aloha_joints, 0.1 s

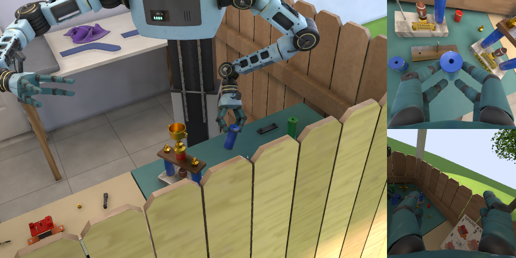R joints 65 64 -73 76 -10 70 153, 541 -226 497, 16 98 -7, 93 -13 35, 112, tips 19 -66 131, 19 66 131, -19 66 131, -19 -66 131. L joints -22 53 -73 122 -55 -75 -139, 187 201 126, 69 12 -72, 42 -87 25, 33, tips 19 24 131, 19 -25 131, -19 -15 129, -19 14 129. Torso joints 901. Base. Camera 1304 374 1035, -75 -22 -62, -22 97 -8
[-0.383, 0.931, -1.274, 2.124, -0.956, -1.317, -2.431, 0.29, 0.019, 0.024, 0.131, 0.019, -0.025, 0.131, -0.019, -0.015, 0.129, -0.019, 0.014, 0.129, 1.142, 1.119, -1.269, 1.322, -0.183, 1.220, 2.671, 1.00, 0.019, -0.066, 0.131, 0.019, 0.066, 0.131, -0.019, 0.066, 0.131, -0.019, -0.066, 0.131, 0.901, 0.000, 0.000, 0.000]

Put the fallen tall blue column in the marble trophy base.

[-0.422, 1.019, -1.146, 2.275, -0.874, -1.280, -1.993, 0.16, 0.019, 0.021, 0.131, 0.019, -0.019, 0.130, -0.019, -0.019, 0.130, -0.019, 0.018, 0.130, 1.142, 1.120, -1.270, 1.322, -0.183, 1.220, 2.671, 1.00, 0.019, -0.066, 0.131, 0.019, 0.066, 0.131, -0.019, 0.066, 0.131, -0.019, -0.066, 0.131, 0.901, 0.000, 0.000, 0.000]
